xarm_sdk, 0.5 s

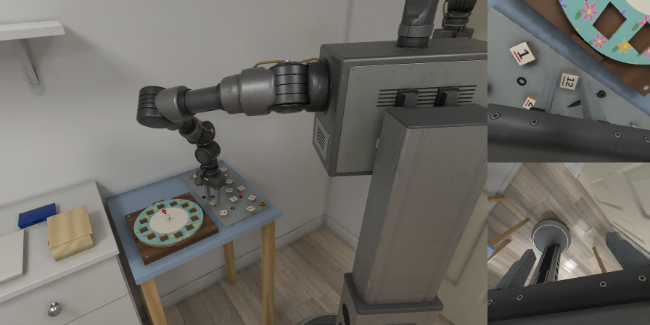R 453 -358 487, 0 0 -100, 0 -100 0, 110. L 337 499 39, 0 0 -100, 60 80 0, 36. Camera -621 376 755, 86 -1 -50, -3 -100 -4
right.set_servo_cartesian([453.2, -358.1, 487.1, 180.0, 0.0, 0.0])
right.set_gripper_position(850)
left.set_servo_cartesian([337.0, 498.8, 38.6, 179.9, -0.2, 143.4])
left.set_gripper_position(281)

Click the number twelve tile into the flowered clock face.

right.set_servo_cartesian([453.5, -357.9, 487.1, 180.0, 0.0, 0.0])
left.set_servo_cartesian([337.4, 498.9, 24.9, 179.8, -0.1, 143.3])
